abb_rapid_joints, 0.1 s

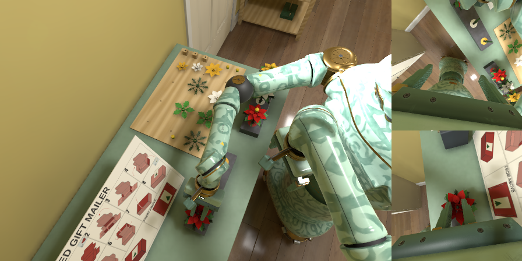R joints 100 8 -80 72 -127 80 -12, 652 62 878, 31 39 -87, 79 -61 1, 24. L joints 137 18 -84 102 -99 122 -133, 411 28 1071, 0 0 -100, 0 -100 0, 110. Torso joints 184. Base. Camera 658 184 1696, -7 -45 -89, -97 24 -4
T_ROB_R: MoveAbsJ [99.5,8.5,-79.9,72.0,-127.4,79.8,-12.0], vmax, fine, tool0;
T_ROB_R: g_MoveTo 24.0;
T_ROB_L: MoveAbsJ [137.4,17.9,-83.6,102.1,-99.0,121.7,-133.5], vmax, fine, tool0;
T_ROB_L: g_MoveTo 110.0;
Set_torso [184.1];
Set_base [0.0,0.0,0.0];

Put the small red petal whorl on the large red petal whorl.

T_ROB_R: MoveAbsJ [100.9,10.0,-79.6,74.4,-126.9,81.3,-11.6], vmax, fine, tool0;
Set_base [0.0,0.1,0.0];
